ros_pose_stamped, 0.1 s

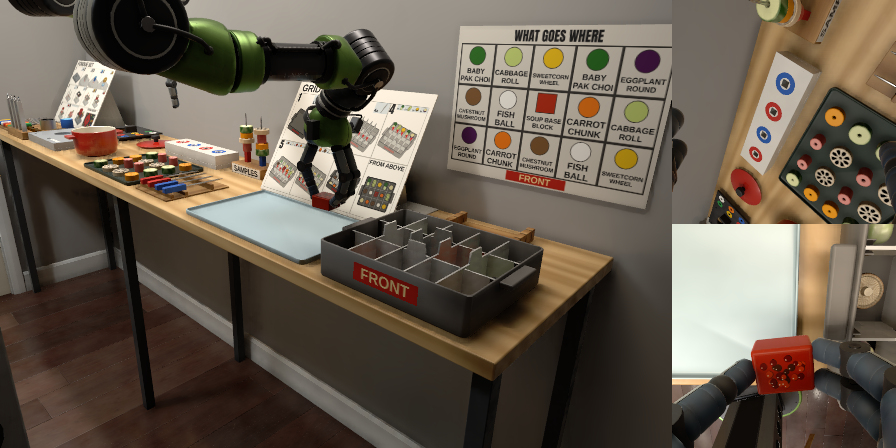R 416 -292 114, 0 0 -100, -17 -99 0, 36, tips 0 -27 146, 12 26 147, -12 27 147. L 706 293 252, 53 10 -84, -84 -5 -54, 126, tips 0 75 145, 12 -74 147, -12 -74 147. Base. Camera -323 -709 369, 83 44 -35, 48 -88 1
right_pose: {position: {x: 0.4158, y: -0.2918, z: 0.1142}, orientation: {x: -0.996, y: 0.085, z: 0.000, w: 0.002}}
right_gripper: {position: 0.0361}
right_thumb: {thumb_x: 0.0000, thumb_y: -0.0269, thumb_z: 0.1457}
right_index: {index_x: 0.0115, index_y: 0.0259, index_z: 0.1469}
right_middle: {middle_x: -0.0115, middle_y: 0.0266, middle_z: 0.1468}
left_pose: {position: {x: 0.7057, y: 0.2931, z: 0.2522}, orientation: {x: -0.703, y: 0.653, z: -0.168, w: 0.226}}
left_gripper: {position: 0.1261}
left_thumb: {thumb_x: 0.0000, thumb_y: 0.0752, thumb_z: 0.1454}
left_index: {index_x: 0.0115, index_y: -0.0741, index_z: 0.1465}
left_middle: {middle_x: -0.0115, middle_y: -0.0741, middle_z: 0.1465}
base: {forward: 0.0000, left: 0.0000, turn_left: 0.000}

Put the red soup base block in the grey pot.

right_pose: {position: {x: 0.4138, y: -0.3203, z: 0.1147}, orientation: {x: -0.980, y: 0.197, z: 0.001, w: -0.002}}
right_gripper: {position: 0.0213}
right_thumb: {thumb_x: 0.0000, thumb_y: -0.0205, thumb_z: 0.1443}
right_index: {index_x: 0.0115, index_y: 0.0204, index_z: 0.1455}
right_middle: {middle_x: -0.0115, middle_y: 0.0234, middle_z: 0.1468}
left_pose: {position: {x: 0.7054, y: 0.2932, z: 0.2521}, orientation: {x: -0.703, y: 0.653, z: -0.168, w: 0.227}}
base: {forward: 0.0000, left: -0.0001, turn_left: 0.000}
